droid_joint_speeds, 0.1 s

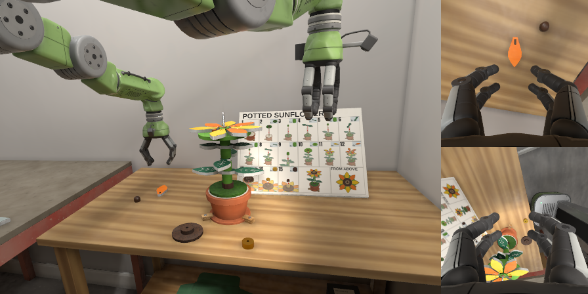R joints 13 -24 96 40 123 144 -70, 472 -287 319, 0 0 -100, -100 1 0, 49, tips 18 -33 147, 18 32 147, -18 32 146, -18 -32 147. L joints 10 28 33 18 28 -93 -44, 606 294 117, -1 0 -100, -47 88 1, 53, tips 18 35 147, 18 -35 146, -18 -35 146, -18 35 147. Torso joints 823. Base. Camera -102 -366 402, 84 47 -26, 47 -88 -7

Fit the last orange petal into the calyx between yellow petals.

[0.00, 0.01, -0.02, 0.01, 0.01, -0.02, 0.01, 0.61, 0.000, 0.000, 0.000, 0.000, 0.000, 0.000, 0.000, 0.000, 0.000, 0.000, 0.000, 0.000, -0.01, 0.03, -0.05, -0.01, -0.02, 0.04, 0.00, 0.57, 0.000, 0.000, 0.000, 0.000, 0.000, 0.000, 0.000, 0.000, 0.000, 0.000, 0.000, 0.000, 0.000, 0.000, 0.000, 0.00]
